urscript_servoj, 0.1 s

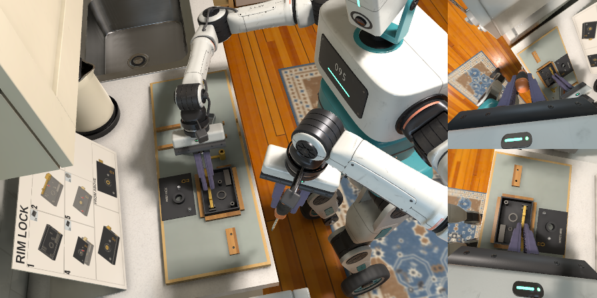R joints 78 27 -78 93 -94 74 -16, 498 -5 955, 8 40 -91, 98 -19 0, 7. L joints 141 56 -110 114 -58 90 110, 383 222 1165, 12 -12 -99, 80 -57 17, 28. Torso joints 392. Base. Camera 565 574 1932, -12 -56 -82, -94 34 -9
servoj([1.3533, 0.4796, -1.3553, 1.6243, -1.6488, 1.2897, -0.2742]) # right
rq_move(241) # right
servoj([2.4579, 0.9792, -1.9276, 1.9945, -1.0092, 1.5722, 1.9233]) # left
rq_move(198) # left
set_torso([0.392])
set_base([0.000, 0.000, 0.0000])

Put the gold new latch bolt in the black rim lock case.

servoj([1.3506, 0.4771, -1.3573, 1.6202, -1.6514, 1.2872, -0.2760]) # right
rq_move(255) # right
rq_move(255) # left
set_base([0.000, 0.000, 0.0001])
